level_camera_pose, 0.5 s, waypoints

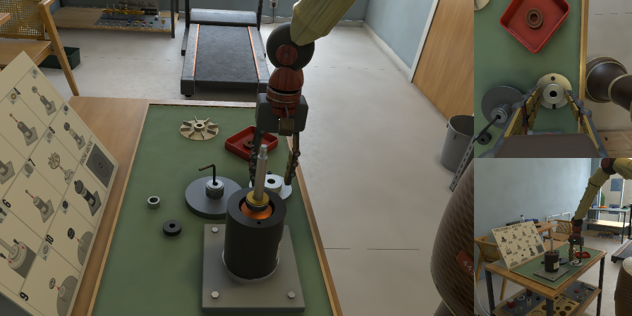R 106 521 685, 0 100 0, 100 0 5, 58. Base. Camera 568, 4 57 82, 100 -6 0
R527630421500600500600500505058 B500500500

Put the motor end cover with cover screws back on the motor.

R527632421500600500600500505018
